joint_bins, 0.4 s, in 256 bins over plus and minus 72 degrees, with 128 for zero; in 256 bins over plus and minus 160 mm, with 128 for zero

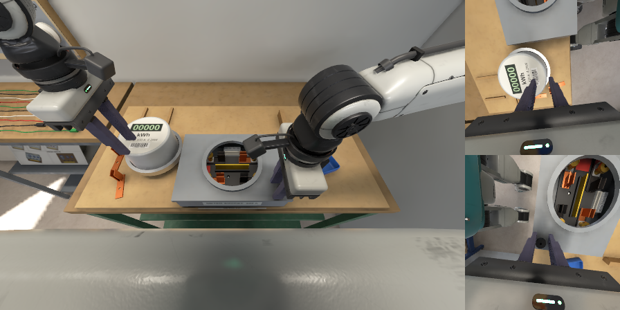R joints 105 36 -101 137 97 -80 9, 281 -112 102, 1 0 -100, 100 0 1, 30. L joints 105 63 -91 121 102 -97 -31, 374 266 164, 0 0 -100, -100 0 0, 34. Torso joints 339. Base. Head 0 57. Camera 139 1 474, 54 0 -84, 0 -100 0

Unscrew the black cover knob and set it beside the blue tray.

129 139 128 135 127 126 125 59 128 129 128 128 128 128 128 67 128 128 128 128 128 128
